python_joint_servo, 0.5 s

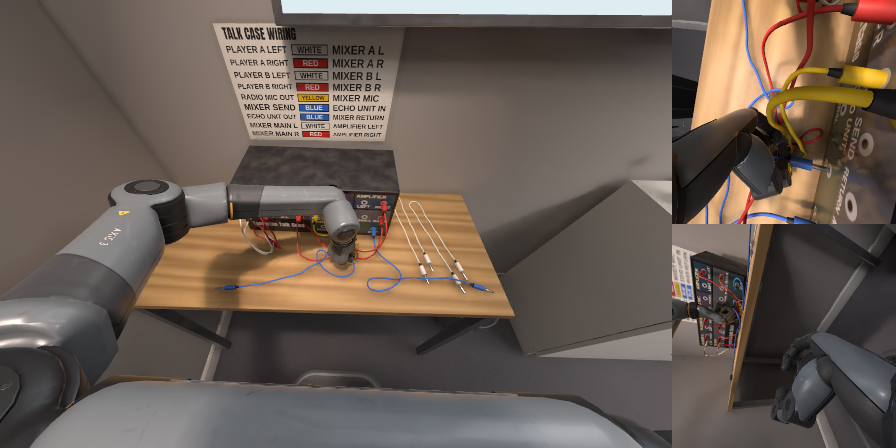R joints -53 23 -25 73 -28 68 128, 87 -146 736, 21 96 20, 87 -9 -49, 13, tips 17 26 108, 26 67 109, 6 44 75, -13 41 67. L joints 68 35 -85 87 -112 63 29, 515 -26 834, 57 -46 -68, 49 -47 73, 0, tips 15 -36 108, 24 -50 109, 6 -44 65, -13 -42 58. Torso joints 694. Base. Head 2 52. Camera 125 2 1442, 61 2 -79, 3 -100 0
right.servo_j([-0.920, 0.409, -0.438, 1.281, -0.491, 1.181, 2.242])
right.gripper.move(0.013)
right.move_thumb(0.017, 0.026, 0.108)
right.move_index(0.026, 0.067, 0.109)
right.move_middle(0.006, 0.044, 0.075)
right.move_ring(-0.013, 0.041, 0.067)
left.servo_j([1.183, 0.607, -1.480, 1.518, -1.959, 1.107, 0.510])
left.gripper.move(0.000)
left.move_thumb(0.015, -0.036, 0.108)
left.move_index(0.024, -0.050, 0.109)
left.move_middle(0.006, -0.044, 0.065)
left.move_ring(-0.013, -0.042, 0.058)
torso.move(0.694)
base.move(0.000, 0.000, 0.000)
head.move(0.034, 0.909)

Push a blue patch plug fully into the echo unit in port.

right.servo_j([-0.919, 0.410, -0.438, 1.283, -0.491, 1.177, 2.245])
right.move_thumb(0.018, 0.025, 0.108)
right.move_index(0.025, 0.066, 0.109)
right.move_ring(-0.013, 0.041, 0.066)
left.servo_j([1.185, 0.585, -1.467, 1.442, -1.929, 1.104, 0.453])
left.move_thumb(0.019, -0.045, 0.104)
left.move_index(0.024, -0.044, 0.104)
left.move_middle(0.006, -0.045, 0.064)
left.move_ring(-0.013, -0.043, 0.056)
base.move(0.000, 0.000, 0.001)
head.move(0.032, 0.909)
